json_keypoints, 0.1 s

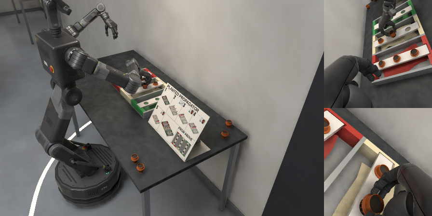R 525 -133 84, 0 0 -100, 99 -13 0, 28, tips 15 23 124, 24 65 125, 6 67 125, -10 42 58, -22 41 52. L 523 297 333, -1 0 -100, -20 98 0, 72, tips 15 -3 124, 24 -90 126, 6 -90 125, -10 -40 66, -21 -39 60. Base. Camera -545 -1579 1157, 53 61 -59, 76 -65 1
{"right": {"points": [525.3, -132.6, 204.3, 500.9, -130.0, 84.3, 548.7, -136.3, 84.2], "thumb": [15.4, 22.9, 124.2], "index": [23.6, 65.1, 125.4], "middle": [6.2, 66.9, 124.7], "ring": [-10.5, 42.3, 57.6], "little": [-21.6, 41.1, 52.3]}, "left": {"points": [523.8, 296.9, 452.6, 513.6, 341.7, 332.6, 532.2, 251.8, 332.6], "thumb": [15.1, -3.2, 124.1], "index": [24.0, -90.2, 125.7], "middle": [6.1, -89.8, 124.9], "ring": [-9.8, -39.9, 65.9], "little": [-21.1, -39.4, 59.9]}, "base": [0.0, 0.0, 0.000]}

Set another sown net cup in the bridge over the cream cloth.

{"right": {"points": [525.5, -132.7, 198.2, 508.7, -131.1, 78.2, 541.5, -135.4, 78.2], "thumb": [15.4, 28.9, 123.2], "index": [23.1, 61.7, 124.6], "middle": [6.2, 63.9, 123.9], "ring": [-10.5, 41.6, 58.4], "little": [-20.7, 41.1, 53.2]}, "left": {"points": [523.9, 297.0, 452.5, 513.8, 341.7, 332.5, 532.3, 251.9, 332.5], "thumb": [15.1, -2.9, 124.1], "index": [23.9, -90.8, 125.6], "middle": [6.1, -90.4, 124.9], "ring": [-9.8, -39.9, 65.8], "little": [-20.8, -39.5, 60.0]}, "base": [-0.1, 0.0, 0.000]}
